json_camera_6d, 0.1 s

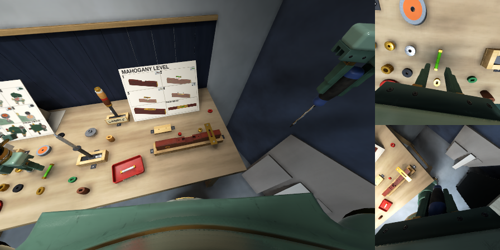R 353 -88 304, 2 58 82, 97 19 -16, 29. L -675 190 552, 0 58 82, 100 -3 3, 36. Base. Head -4 54. Camera 628, 0 -58 -81
{"right": {"position": [0.353, -0.088, 0.304], "rotation": [0.242, -0.795, 0.557, 0.970, 0.187, -0.156], "gripper": 0.029}, "left": {"position": [-0.675, 0.190, 0.552], "rotation": [-0.044, -0.816, 0.576, 0.999, -0.035, 0.026], "gripper": 0.036}, "base": [0.000, 0.000, 0.000], "head": [-0.063, 0.950]}

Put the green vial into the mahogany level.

{"right": {"position": [0.353, -0.088, 0.304], "rotation": [0.242, -0.794, 0.557, 0.970, 0.187, -0.156], "gripper": 0.000}, "left": {"position": [-0.674, 0.204, 0.574], "rotation": [-0.043, -0.817, 0.576, 0.999, -0.034, 0.027], "gripper": 0.036}, "base": [0.000, 0.000, 0.000], "head": [-0.064, 0.949]}
